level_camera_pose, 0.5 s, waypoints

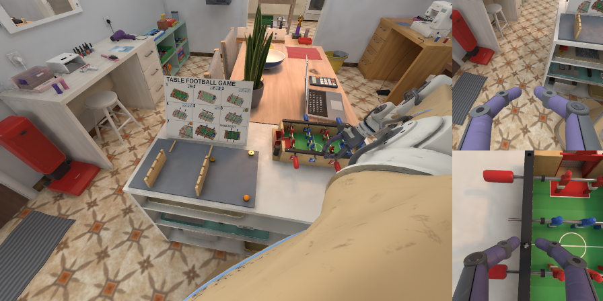R 423 570 500, -48 87 7, 16 1 99, 21, tips 0 -19 146, 0 18 146. L -544 439 -26, -7 64 76, 100 0 9, 17, tips 0 17 146, 0 -17 146. Base. Head -40 48. Camera 655, 0 74 67, 100 0 0
R606643375452587507516501599021t500500500i500500500 L364610243493564576600500509017t500500500i500500500 B500500500 E500500

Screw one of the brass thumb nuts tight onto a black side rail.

R560636383481598493468500595036t500492500i500508500 L364610243493564576600500509016
